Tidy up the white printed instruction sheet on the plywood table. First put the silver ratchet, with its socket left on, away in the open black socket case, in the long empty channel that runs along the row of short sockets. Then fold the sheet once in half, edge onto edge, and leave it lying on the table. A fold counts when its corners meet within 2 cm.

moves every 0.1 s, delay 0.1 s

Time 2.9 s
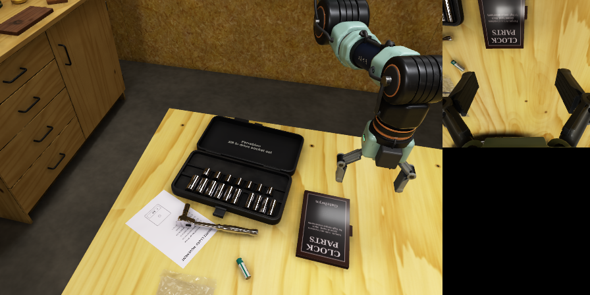C544 R569628362500600500597500477096e563581437

hold
B503495500
B510485500
B519472500
B524465500
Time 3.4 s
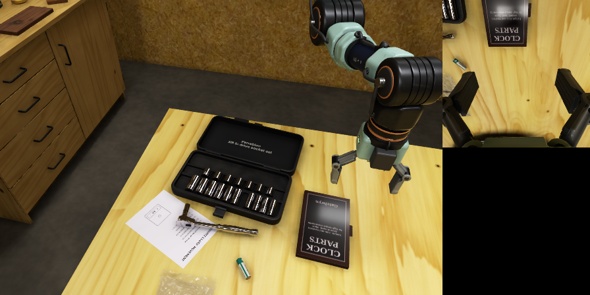C544 R565628360500600500597500477096e560581436

B523466501
B516475501
hold
hold
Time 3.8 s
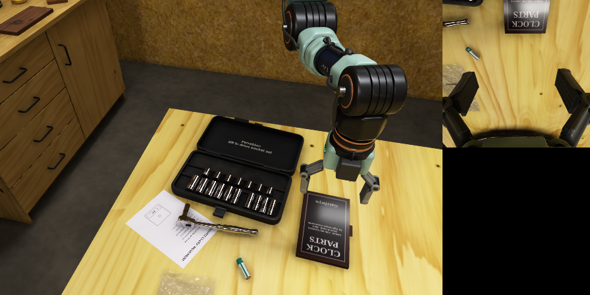C544 R550628355500600500597500477096e545581431

hold
hold
hold
hold
R492501503500506500460
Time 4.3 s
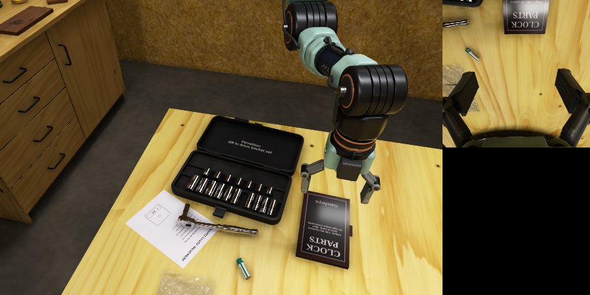C544 R552628355500600500597500477096e545581431

R482503506500513500460
R469505510500521500460
R460507514500528500460
R452508517500534500460
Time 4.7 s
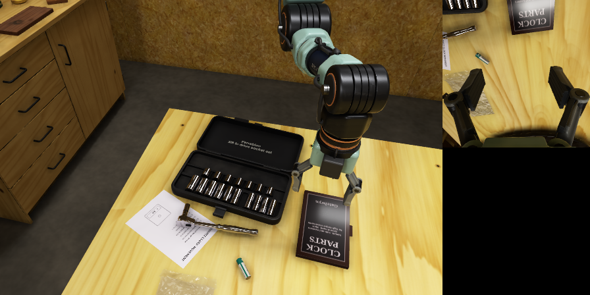C544 R544629357500600500592500461076e542583433

R449509518500537500500
R449509517500537500500
R448509517500537501500
R447508518501537501500
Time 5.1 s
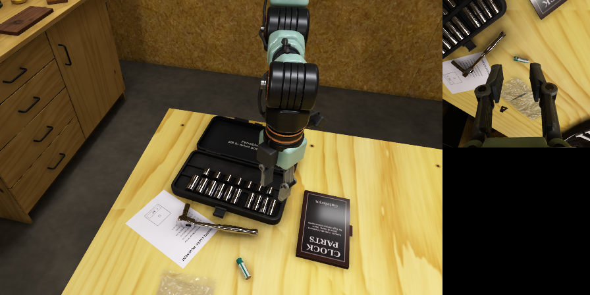C544 R523632365501600500559499419036e533587440

R449508518501537500500
R452508516500534500500
R460507514500529501500
R470505510500522501500
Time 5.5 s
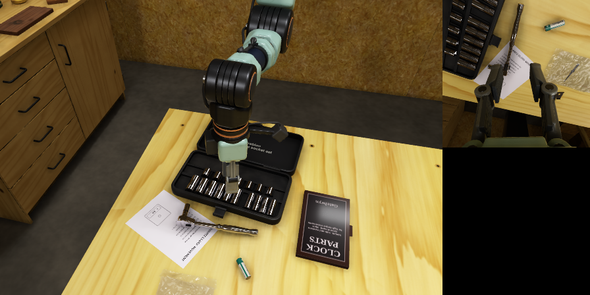C544 R501636372501600500509500400036e525588444

R482503506500513501500
R492501503500506501500
R498500501
hold
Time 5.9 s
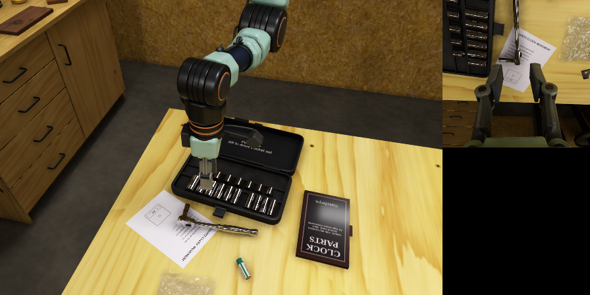C544 R492637375500600500486500401036e522588445

hold
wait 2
R500504500e500504499
R500512500e500511499
R500519500e500518500
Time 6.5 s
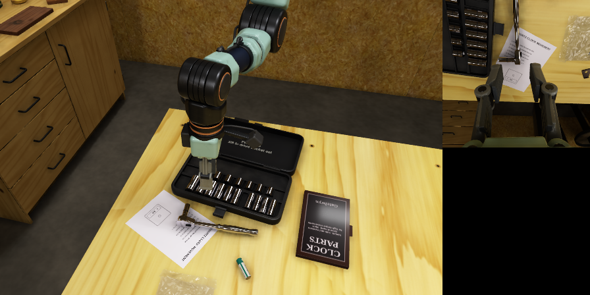C544 R492638375500600500486500401036e522589445

R500525500e500521500
R500524500e500521500
R500522500e500520500
R500520500e500520500
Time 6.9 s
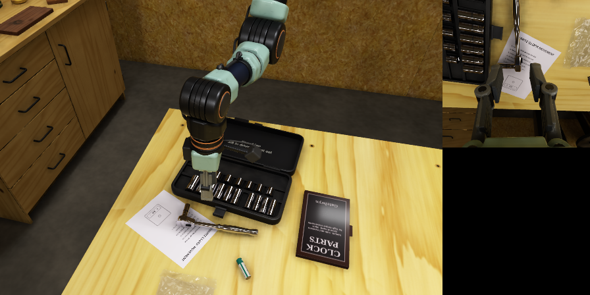C544 R492648375500600500486500401036e522597445

R500520500e500520500
R500520500e500520500
R500519500e500520500
R500518500e500520499
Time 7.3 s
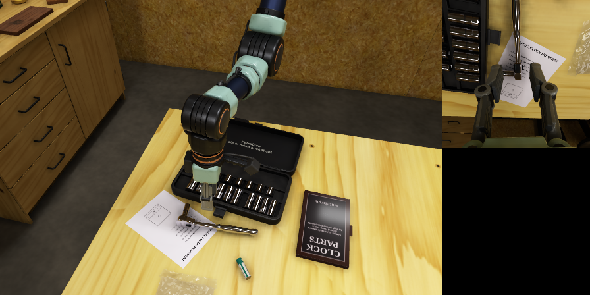C544 R492657375500600500486500401036e522606445

R500513500e499520499
R500507500e500513499
hold
hold
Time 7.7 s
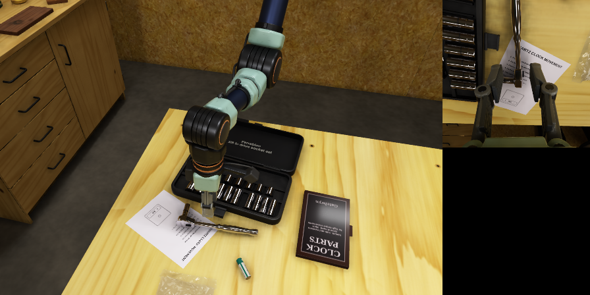C544 R492662375500600500486500401036e522613445

hold
hold
R499508500
R497516500
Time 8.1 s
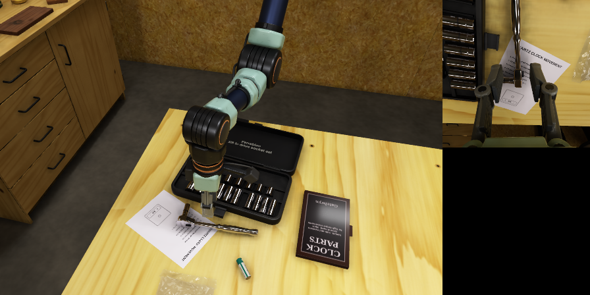C544 R492663375500600500486500401036e522613445

R495525500
R494531500
R495531500
R497527500
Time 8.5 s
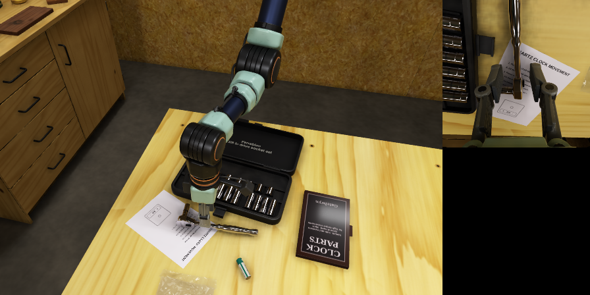C544 R490674375500600500486500401036e521613445

R498520500
R499515500
R500508500
hold
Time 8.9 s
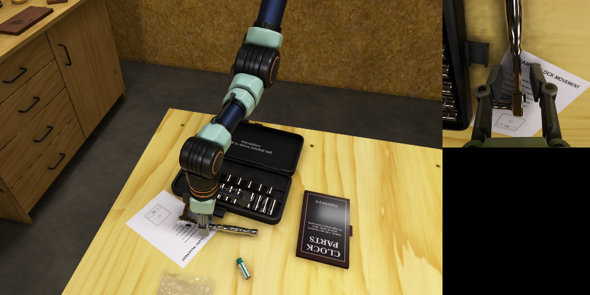C544 R489682375500600500486500401036e520612444

hold
hold
R500500500500500500464
hold
hold
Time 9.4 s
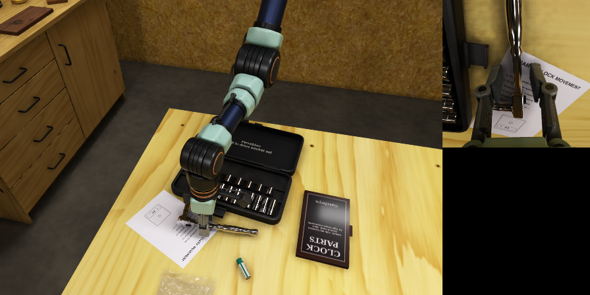C544 R489683375500600500486500401035e521612444

hold
hold
hold
R500498500
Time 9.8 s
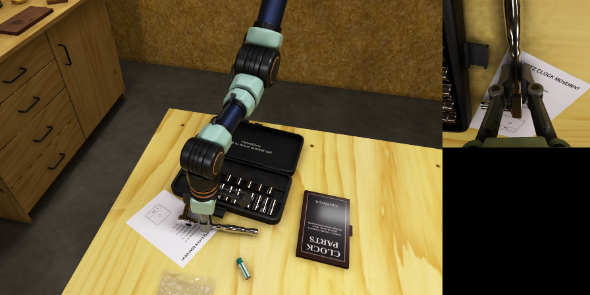C544 R489683375500600500486500401010e521612444

R500491500
R501483501500499500500
R507474507500493500500
R514470515501486500500
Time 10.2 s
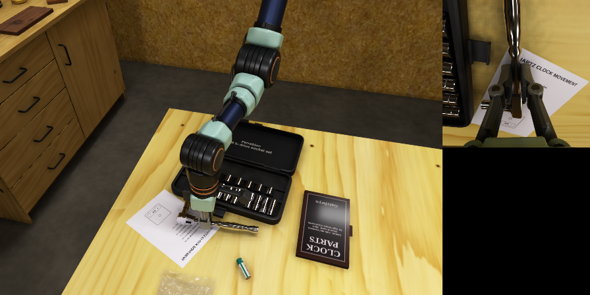C544 R489679375500600499486499401010e521613445

R518477518501474500500
R517488516501463500500
R516495517501458499500
R515498517501458499500
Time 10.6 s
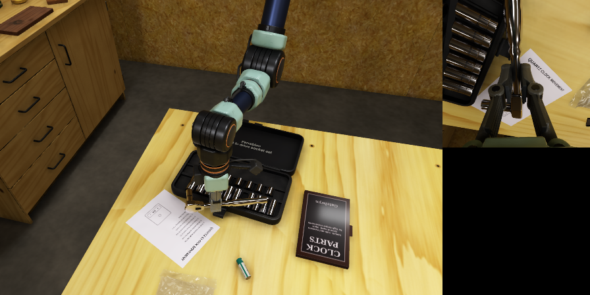C544 R496670382499600500523500403010e526618452

R516499517500458500500
R517498517500457500500
R517498518501458500500
R517498518501457500500
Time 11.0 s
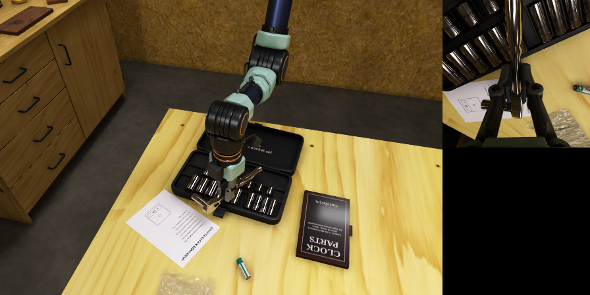C544 R503669390500600500576500435010e530621460

R517499518500458500500
R516498517500458500500
R516498517501457500500
R517498517501457500500
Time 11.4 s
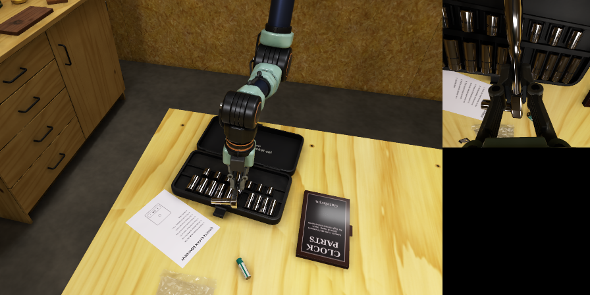C544 R510668397500600499600500494010e534624469

R516498517500458500500
R516498518500457499500
R517498517501457500500
R516499516501459500500
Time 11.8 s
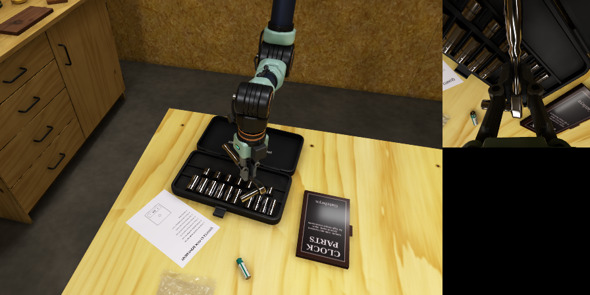C544 R517667405500600500584500555010e538625477

R515501516500464500500
R514503516500471500500
R512505513500481500500
R509506509500490500500
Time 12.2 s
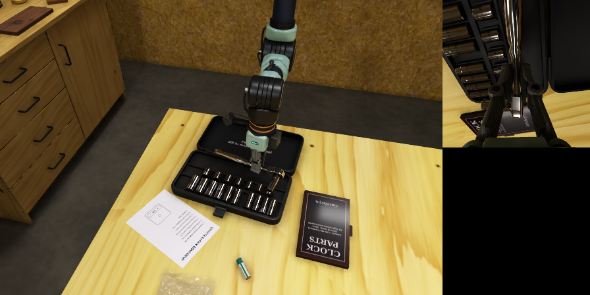C544 R523668412500600500543500590010e540626485

R505504505500495499500
R502501502
hold
hold
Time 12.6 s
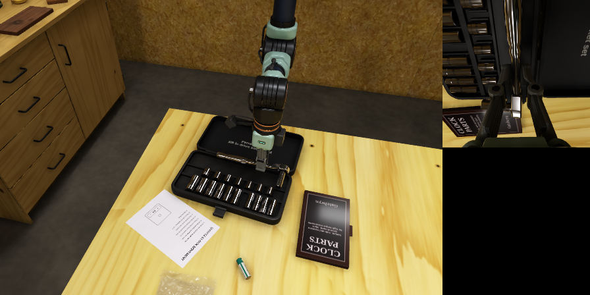C544 R526670415500600500534500594010e541626489

R500506500500501500500
R499513501
R499516501500501501500
R500516501
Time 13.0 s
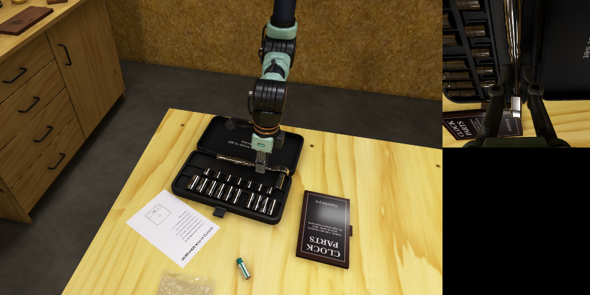C544 R526673415500600500535500594010e541626489

R500513500
R500508500
R500503500
R500501500
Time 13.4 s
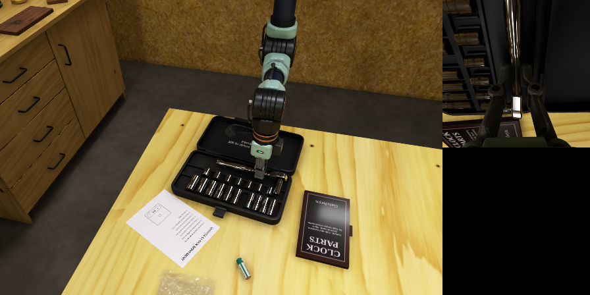C544 R526679415500600500535500594010e541626490

hold
hold
R500501500500500500510
hold
hold
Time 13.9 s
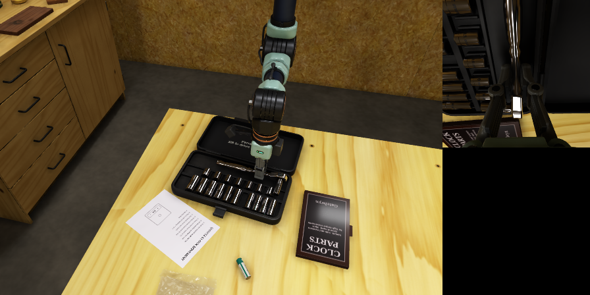C544 R526679415500600500535500594012e541626490

hold
R500495500
R500487500
R494479496500503500500
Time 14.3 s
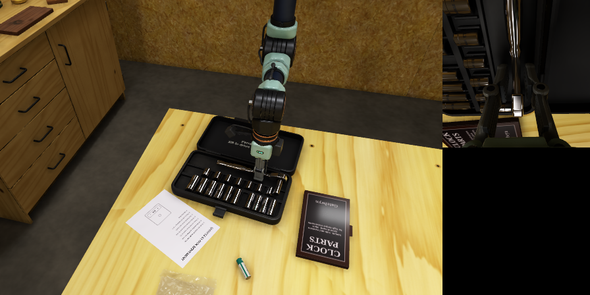C544 R526678415500600500535500594020e541626490

R483474489500507500500
R474478483501516499500
R470489481501528499500
R466496478500537500500
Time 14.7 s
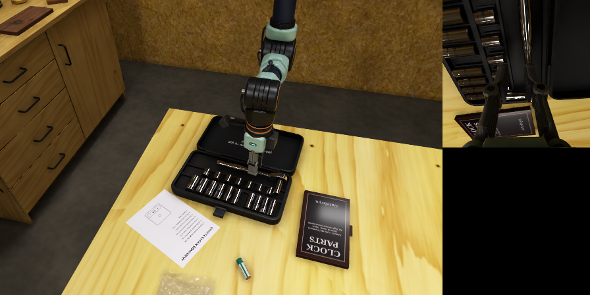C544 R520669411500600500546500589020e540626484

R463500477500539501500
R461501476500539501500
R459501474500540501500
R460501475500539500500
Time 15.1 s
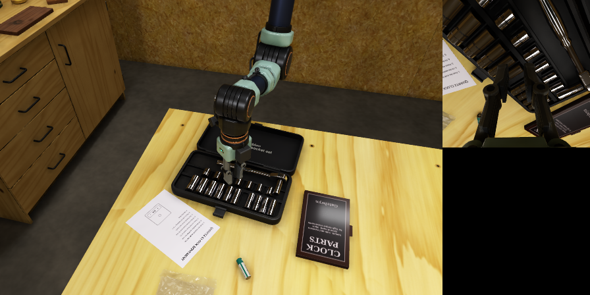C544 R504668401500600500587500550020e533624470

R460501475500540500500
R460501475500540501500
R460502474500540501500
R462502476500536501500
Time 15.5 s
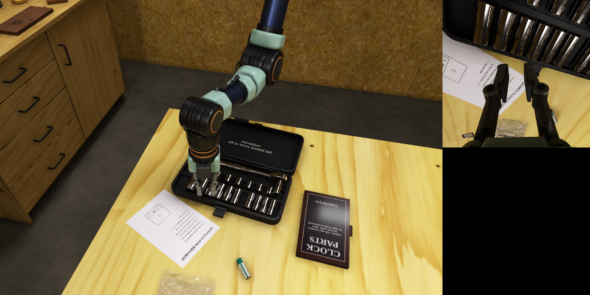C544 R487669390501600501600499493020e523619456

R464502478499534501500
R472501482499527501500
R482501488500518501500
R490500493500510501500
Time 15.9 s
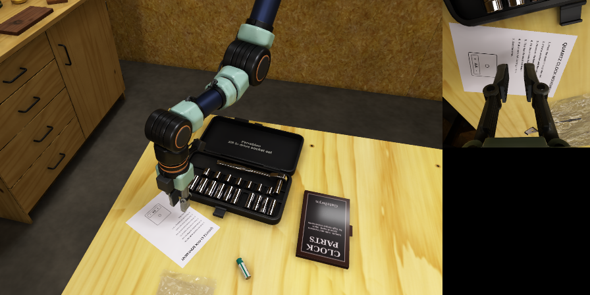C544 R472670381501600500585500447020e513610445

hold
hold
R501501500
hold
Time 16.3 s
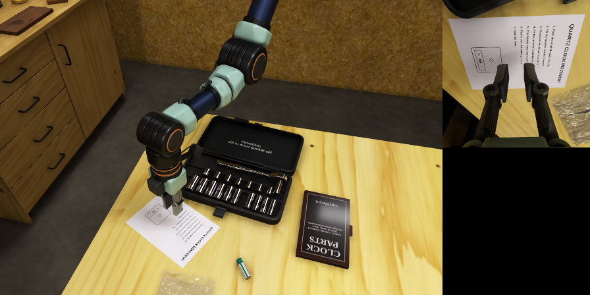C544 R469670379500600500579500439020e511608443

hold
R499508499500500500540
R498516497500501500540
R497521496499501500540
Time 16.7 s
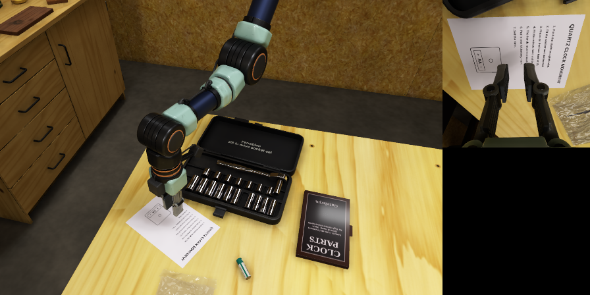C544 R469671379500600500580500439021e511608442

R497521495499500500540
R497520496500500500540
R498518497500500500539
R499514498
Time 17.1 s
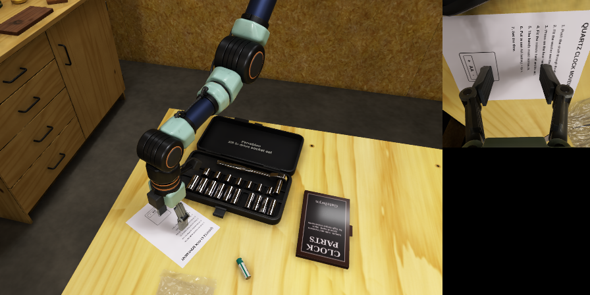C544 R468680377500600500579500439068e509605439

R499511499
R499508499
R500508500
R500507500
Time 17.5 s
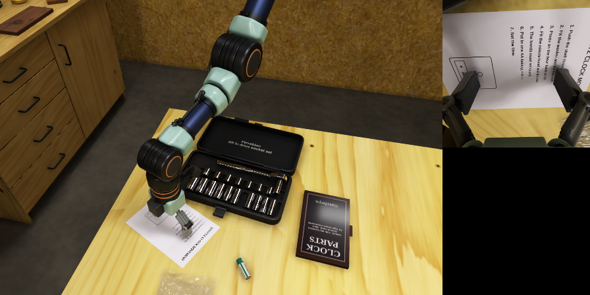C544 R467686377500600500579500439093e507602437

R500506500
hold
R501504501
hold
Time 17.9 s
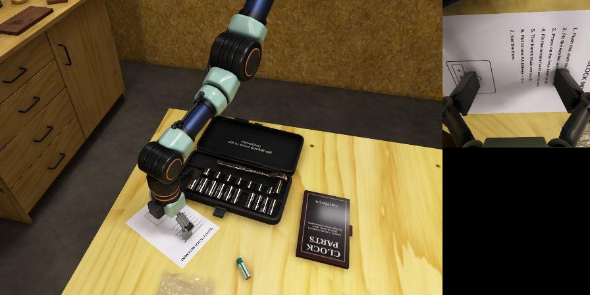C544 R467687376500600500579500439095e507601436

hold
R501502501500500500490
R500500501500500500490
R501500501500500500490
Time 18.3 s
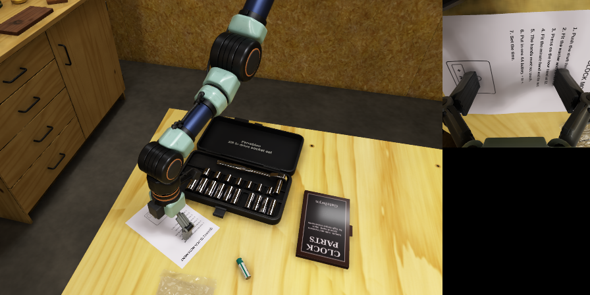C544 R467687376500600500579500439093e507602436

R501501502500500500490
R501500503500500500490
R501500503501500500490
R502497502501500500490
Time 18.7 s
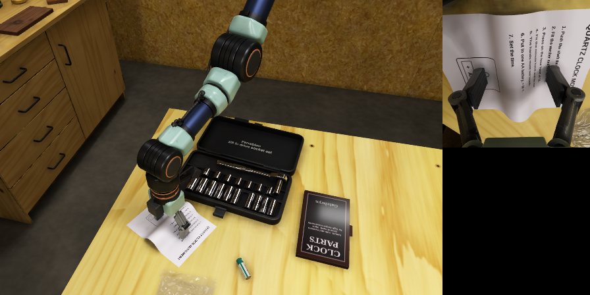C544 R467685376500600499579500439076e507603437

R502495502500501500490
R501496502500501500490
hold
R499499499500500500497
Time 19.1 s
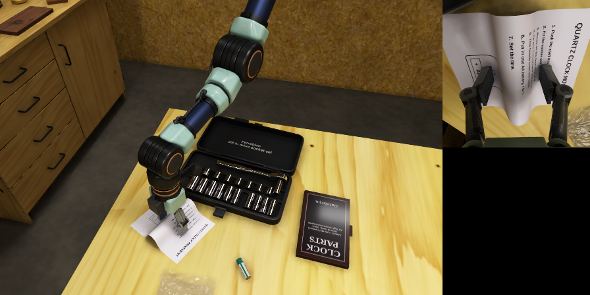C544 R468684377500600500579500438057e508604438

R500500500
hold
R500500500500500500490
R500499500
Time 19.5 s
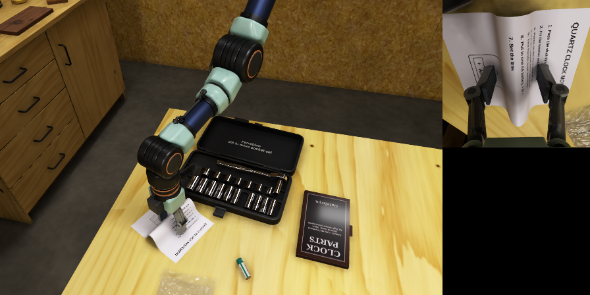C544 R467683377500600500579500438054e508604438

R500498500
R500498500
R500496500
R500492500
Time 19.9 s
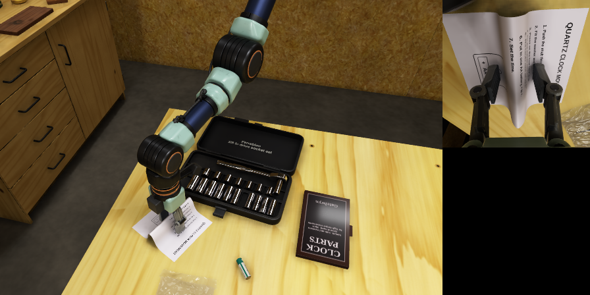C544 R467683377500600500579500438044e508604438

R500488500
R500485500
R500486500
R500493500
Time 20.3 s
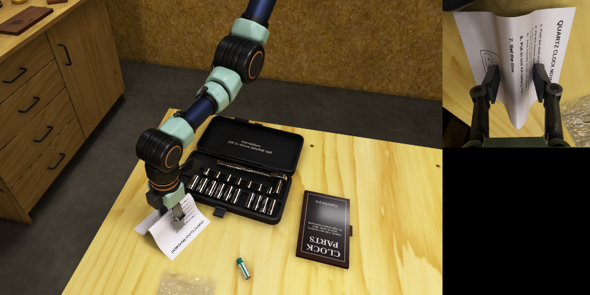C544 R467678377500600500579500438044e509605440

hold
hold
R500500500500500500490
R500500500500500500490
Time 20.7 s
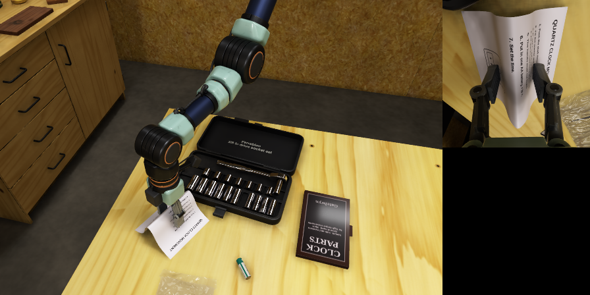C544 R467676377500600500579500438044e509606440

R500500500500500500490
R500500500500500500490
R500500500500500500490
R500500500500500500490
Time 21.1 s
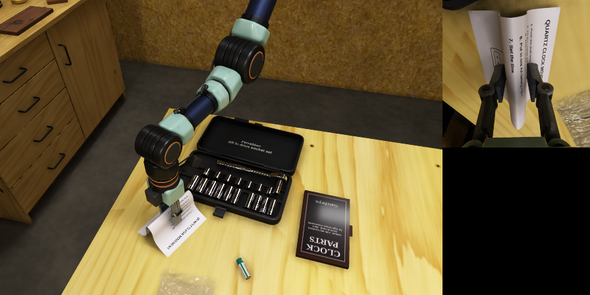C544 R467676377500600500579500438024e509606440

R500500500500500500490
R500500500500500500491
R500500500500500500493
R500500500500500500495
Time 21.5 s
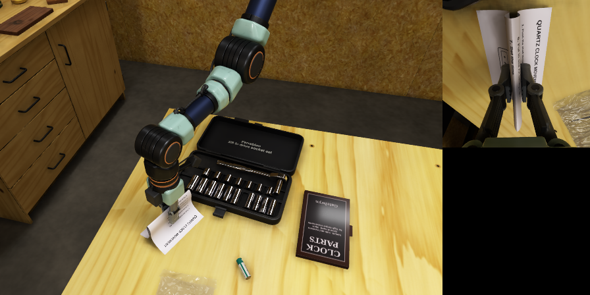C544 R467676377500600500579500438008e509606440

hold
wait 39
R500497500
R500491500
R500484500500500499500
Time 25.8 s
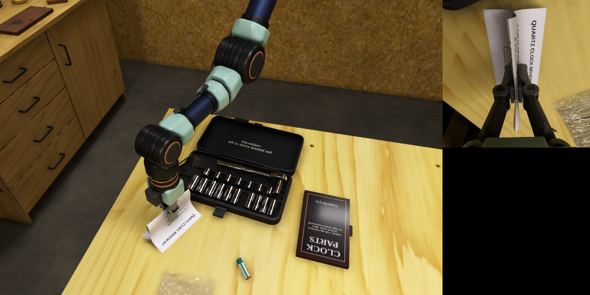C544 R467675377500600500579500438002e509606440

R501479499499500497500
R502481498496500495500
R503490498493500491500
R503499498490499487500
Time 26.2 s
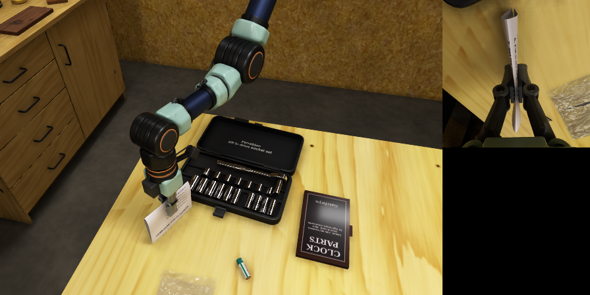C544 R468668376503600497578495438002e509606441

R503502497489500485500
R503503497489500485500
R504503497489500486500
R504504498489500487500
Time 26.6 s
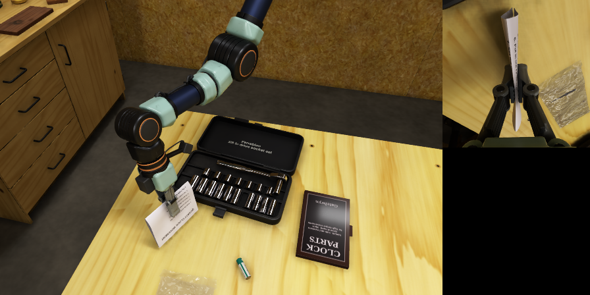C544 R469668375524596482575471441002e505606444

R503507497489500487500
R502510498491500489500
R501513499493501492500
R499515501496500495500
